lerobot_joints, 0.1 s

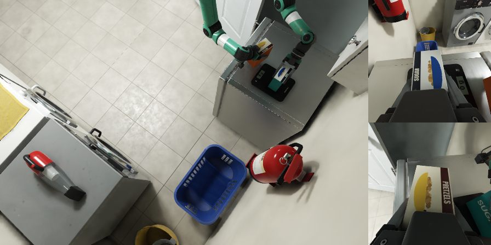R joints -5 8 98 -131 102 102, 293 7 118, -7 74 -67, 100 10 0, 65. L joints -5 31 60 -135 73 108, 483 -3 107, 26 -69 -67, -94 -35 0, 55. Torso joints 553. Base. Camera 745 -704 1377, -25 9 -96, 53 85 -6
{"right_j1.pos": -5.0, "right_j2.pos": 8.4, "right_j3.pos": 98.5, "right_j4.pos": -130.7, "right_j5.pos": 101.6, "right_j6.pos": 102.1, "right_grip.pos": 82, "left_j1.pos": -4.7, "left_j2.pos": 31.4, "left_j3.pos": 60.0, "left_j4.pos": -135.4, "left_j5.pos": 72.6, "left_j6.pos": 108.5, "left_grip.pos": 69, "t1.pos": 553.5, "forward.pos": 0.0, "left.pos": 0.0, "turn_left.pos": 0.0}

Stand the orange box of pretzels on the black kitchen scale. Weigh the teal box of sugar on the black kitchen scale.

{"right_j1.pos": -4.9, "right_j2.pos": 8.5, "right_j3.pos": 98.5, "right_j4.pos": -130.7, "right_j5.pos": 101.7, "right_j6.pos": 102.1, "right_grip.pos": 79, "left_j1.pos": -4.6, "left_j2.pos": 31.9, "left_j3.pos": 56.7, "left_j4.pos": -134.5, "left_j5.pos": 71.0, "left_j6.pos": 106.6, "left_grip.pos": 79, "t1.pos": 553.7, "forward.pos": -0.1, "left.pos": -0.1, "turn_left.pos": 0.0}
